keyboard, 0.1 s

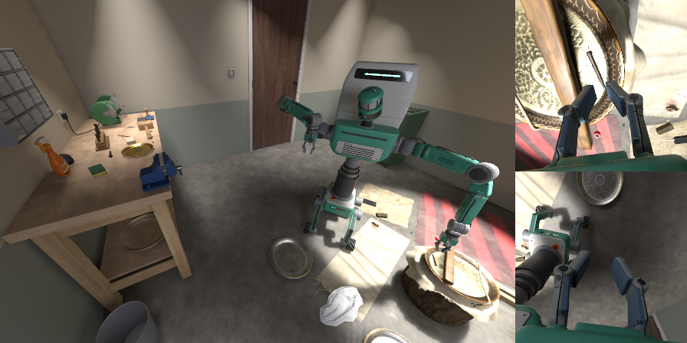R 341 588 1090, 0 100 0, -89 0 45, 30. L 1205 1091 712, 5 100 -5, -80 7 60, 16. Base. Camera 1515, 1 57 82, 100 -1 0

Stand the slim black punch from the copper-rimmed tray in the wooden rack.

L> d6 f18 w1 q2 j1 x1
